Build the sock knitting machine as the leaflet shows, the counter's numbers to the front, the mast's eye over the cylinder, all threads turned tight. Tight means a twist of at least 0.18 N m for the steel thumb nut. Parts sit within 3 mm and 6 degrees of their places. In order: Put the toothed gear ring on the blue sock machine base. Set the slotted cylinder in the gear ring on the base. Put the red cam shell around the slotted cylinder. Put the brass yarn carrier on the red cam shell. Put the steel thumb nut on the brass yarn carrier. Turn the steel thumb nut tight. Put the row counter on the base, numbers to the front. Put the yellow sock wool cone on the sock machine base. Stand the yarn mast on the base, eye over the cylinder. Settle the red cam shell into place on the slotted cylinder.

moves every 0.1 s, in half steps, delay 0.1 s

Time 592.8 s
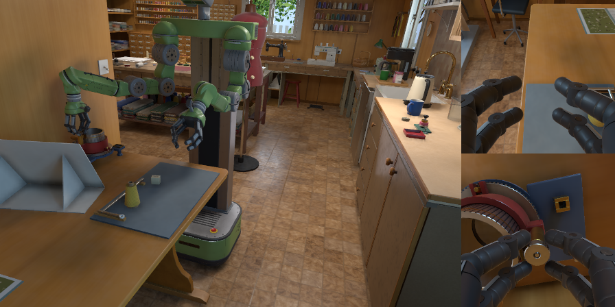C524 R326633598500600500464500407013t519486647i518514647m482514647r482485647e379588651 L458607512474557422405500532032t518523647i518476647m482476646r482524647e499596630

R501500502500394500500
R503498501500392500500
R503498501500392500500e499504498
R501498502500400500500
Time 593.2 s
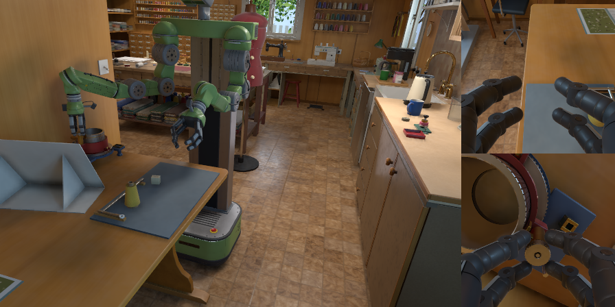C524 R326633598500600500538500407013t519486647i518515647m482514647r482485647e379591651 L458607512474557422405500532032t518523647i518476647m482476646r482524647e499596630

R502500503500436500500
hold
hold
hold
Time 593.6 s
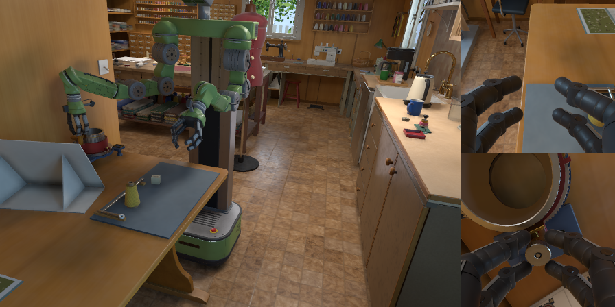C524 R326633598500600500576500435013t519486647i518515647m482514647r482485647e378592651 L458607512473557422405500532032t518523647i518476647m482476646r482524647e499596630

hold
Rt500504500i500497500m500497500r500504500
Rt500506500i500495500m500495500r500506500
R503496501t500506500i500495500m500495500r500506500
Rt500506500i500494500m500494500r500506500
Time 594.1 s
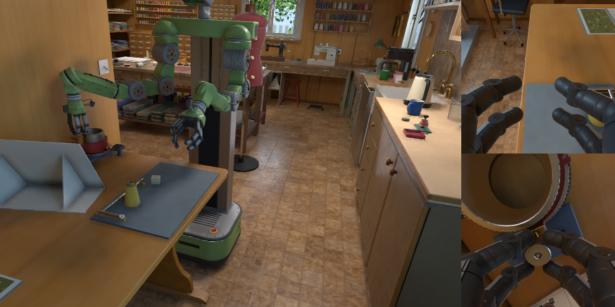C524 R326633598500600500576500435006t519490647i518512647m482511647r482489647e378592651 L458607512474557422405500532032t518523647i518476647m482476646r482524647e499596630

R503498501501498502500t500503500i500494500m500494500r500506500
R503498501501506502500t500502499i500497499m500497499r500503499
R503498501500544500500t500507497i500492496m500492496r500509496
R503498501498584501500t500512495i500486493m500486493r500515493
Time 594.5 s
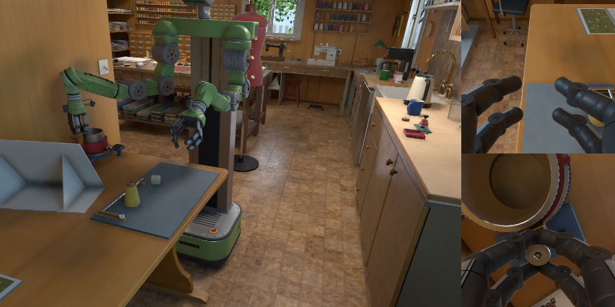C524 R327633598500600501573501432000t519493647i518507647m482507647r482493647e379592650 L458607512474557422405500532032t518523647i518476647m482476646r482524647e499596630

R501498502498606501500t500515493i500482491m500482491r500519490
R501496502500610500500t500515493i500481491m500480490r500520490
R501496502500612500500t499516492i500479489m500478488r500521488
R501498502500612500500t499514492i500480489m500477488r500522488
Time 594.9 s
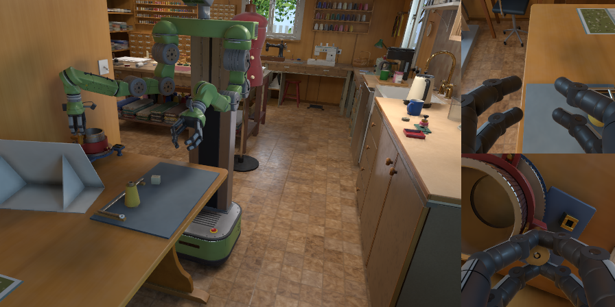C524 R326633598500600500508501400000t519496646i518504645m482506646r482496646e379587651 L458607512474557422405500532032t518523647i518476647m482476646r482524647e499596630

R501498502500610500500r500521488e499484498
R501498502500610500500t499514493i500483491m500482491r500517491
R504498502500612500500t499515492i500482490m500479489r500519489
R504498502500612500500t499514493i500484492m500481490r500517491e502486503
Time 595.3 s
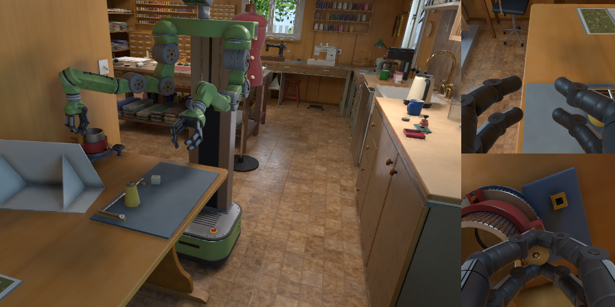C524 R326633597500600501435501424000t519495647i518503645m482506646r482497646e380583651 L458607512474557422405500532032t518523647i518476647m482476646r482524647e499596630

R503498501498612501500t500512494i500487494m500484492r500513493e500496500
R503498501500610500500t500513494i500486493m500482491r500513493e499502498
R504498502500610500500t500512494i500489494m500483491r500511494e500502500
R503498501500612500500t499514493i500487493m500480490r500513493e499500498
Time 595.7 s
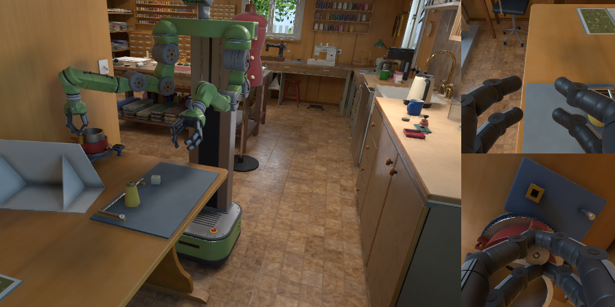C524 R326633598501600501400501492000t519494647i518502645m482508647r482499645e380581652 L458607513474557422405500532032t518523647i518476647m482476646r482524647e499596630

R503498501500612500500t499513494i500489495m500482492r500511495e500500500
R504498499500604500500t499513493i500487493m500479490r500513493
R503498498500568500500i500486493m500478489r500513493e502496499
R503498498500530500500t499515492m500477488r500513492
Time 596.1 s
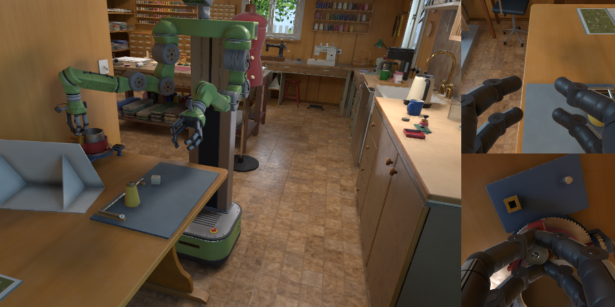C524 R326633598501600500421501561000t519494648i518502645m482510648r482501644e380581652 L458607513474557422405500532032t518523647i518476647m482476646r482524647e499596630

Rt499518491i500483491m500474486r500516491
Rt499519490i500482490m500472485r500516490
Rt499517491m500476488r500516491
Rt500507497i500493497m500483493r500504498
Rt500484504i500521507m500512503r500476508
Rt499453504i500551507m500539503r500443508
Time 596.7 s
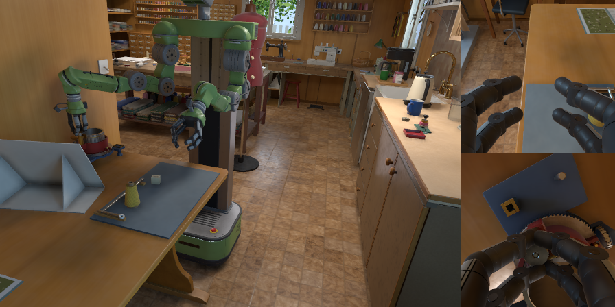C524 R326633598501600500425501566000t519492648i518502645m482511648r482501644e380581652 L458607513474557422405500532032t518523647i518476647m482476646r482524647e499596630

Rt499443501i500559505m500551502r500432505
Rt500453495i500543499m500554496r500450498
Rt500475494i500531494r500470493
Ri500518495
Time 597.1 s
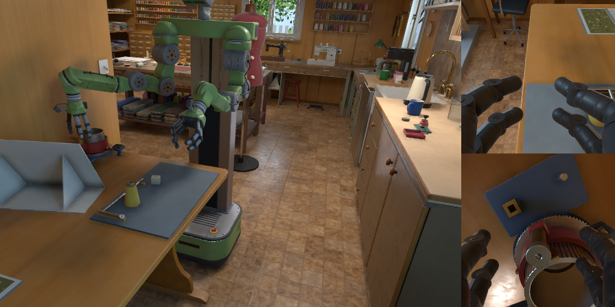C524 R327633597501600500425501566104t518437651i518556652m482558652r482440652e380581652 L458607512474557422405500532032t518523647i518476647m482476646r482524647e499596630

Rt500495498i500511496
hold
hold
R501498502498464501500t500506500i500498500m500498500r500502500
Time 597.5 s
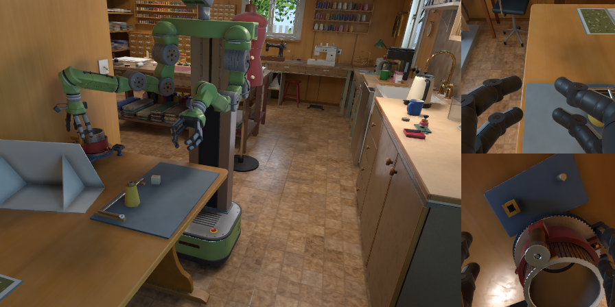C524 R327633598501600500425501566126t518426647i518573647m482573647r482427647e380581652 L458607513474557422405500532032t518523647i518476647m482476646r482524647e499596630

R501498502498428501500t500514500i500492500m500492500r500508500
R501498502500412500500i500488500m500489500r500511500
R502500503501416502500t500509500i500489500m500489500r500511500
R502498513501446502500t500506500i500490499m500490499r500510499
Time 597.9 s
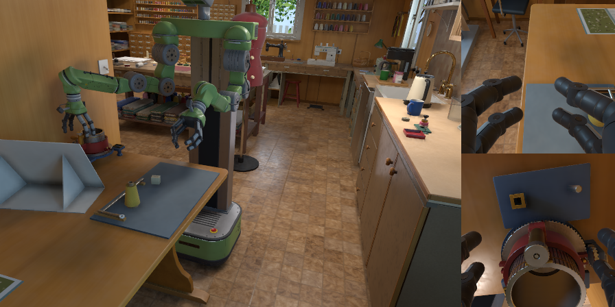C524 R326633598501600500405501532112t518438647i518566647m482566647r482434647e380582652 L458607512474557422405500532032t518523647i518476647m482476646r482524647e499596630

R502500525500478500500i500489499m500489499r500510499
R502498528t500504500i500489500m500489500r500511500
R504500524t500505500i500488500m500488500r500512500
R503498515t500507500i500487500m500487500r500512500
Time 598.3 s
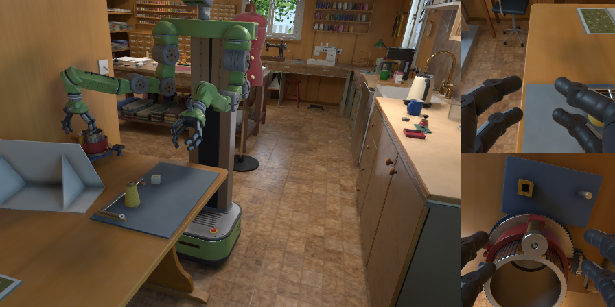C524 R326633601500600500400500508093t518444647i518552646m482552646r482447646e381584654 L458607512473557422405500532032t518523647i518476647m482476646r482524647e499596630

R502498506t500508500i500488500m500488500r500512500
Rt500508500i500488500m500488500r500512500
Rt500508500i500488500m500488500r500512500
Rt500509500i500488500m500488500r500512500
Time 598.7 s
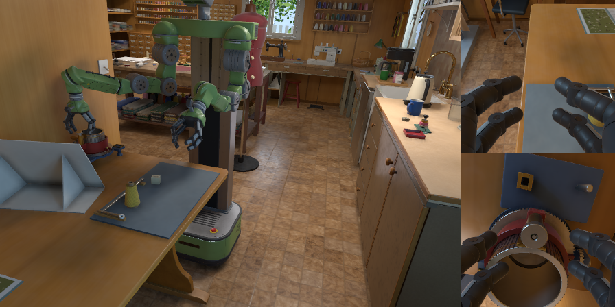C524 R326633603500600500400500508069t518453647i518538647m482538647r482461647e381585655 L458607512474557422405500532032t518523647i518476647m482476646r482524647e499596630

Rt500509500i500495500m500495500r500505500
Rt500512500i500495500m500495500r500505500
R501500502t500512500r500503500
Rt500502499i500495499m500495499r500505499
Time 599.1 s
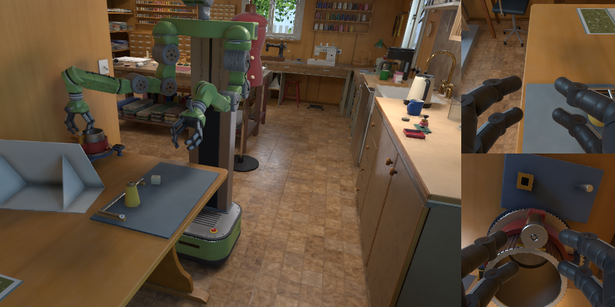C524 R326633603500600500400500508048t518465647i518528647m482528647r482471647e381585655 L458607512474557422405500532032t518523647i518476647m482476646r482524647e499596630

Rt500506498i500488497m500488497r500513497
Rt500502500i500499500m500499500r500501500
Rt500509499i500493498m500493498r500507498
R506498501t500501501i500506502m500506502r500494502
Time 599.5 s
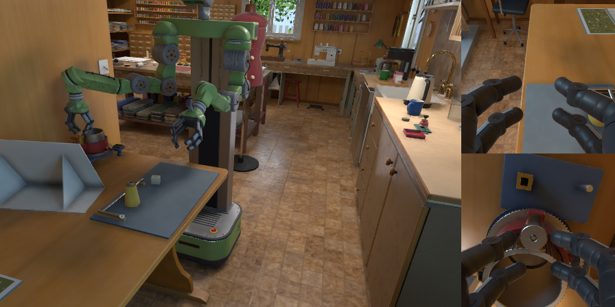C524 R326633603500600500400500508031t518473646i518520645m482520645r482480645e381585655 L458607512474557422405500532032t518523647i518476647m482476646r482524647e499596630

R507496500i500505501m500505501r500495501
R506496498
R504498499
hold
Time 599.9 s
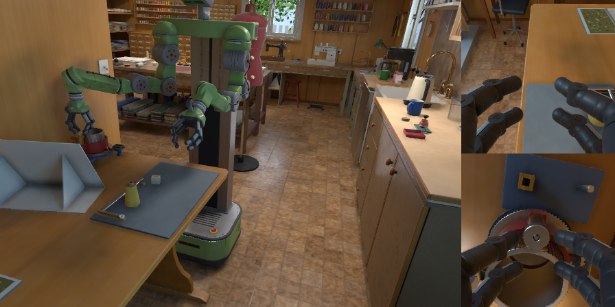C524 R327633603500600500400500508035t518474647i518525646m482525646r482475646e381585655 L458607512474557422405500532032t518523647i518476647m482476646r482524647e499596630

Re500510500
hold
hold
hold
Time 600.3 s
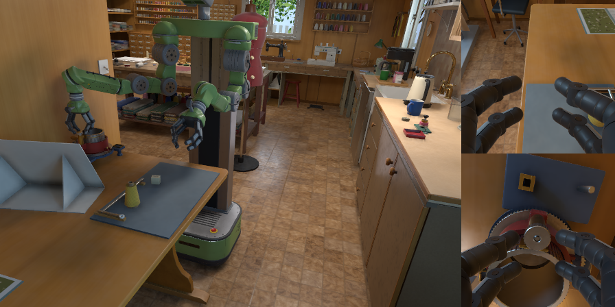C524 R327633602500600500400500508036t518474647i518526646m482526646r482474646e381585655 L458607512474557422405500532032t518523647i518476647m482476646r482524647e499596630

Rt500505500i500495500m500495500r500505500
hold
Rt500505500r500505500
Rt500505500i500495500m500495500r500505500
Rt500505500i500496500m500496500r500505500
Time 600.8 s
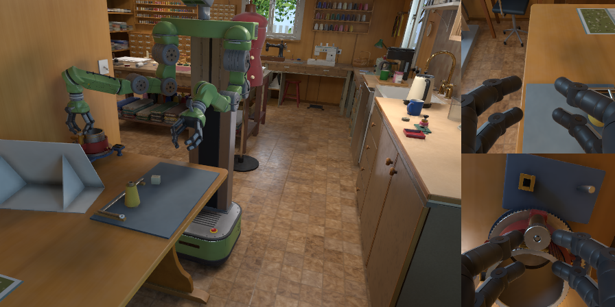C524 R327633602500600500400500508027t518479647i518521646m482521646r482478646e381585655 L458607512474557422405500532032t518523647i518476647m482476646r482524647e499596630

Rt500501500i500496500m500496500r500505500
Ri500501500m500495500r500505500
Rr500505500
Rm500495500r500505500
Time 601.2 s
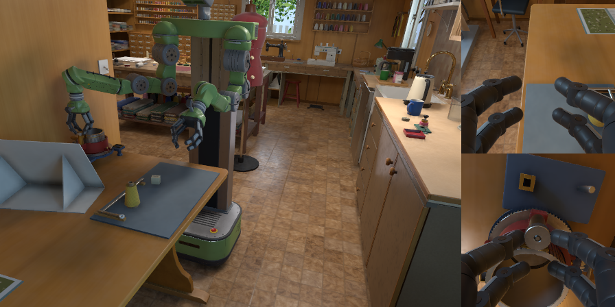C524 R327633602500600500400500508024t518480647i518519647m482517646r482484647e381585655 L458607512473557422405500532032t518523647i518476647m482476646r482524647e499596630

Rm500495500r500505500
Rm500495500r500505500
Rm500495500r500505500
Rm500495500r500505500
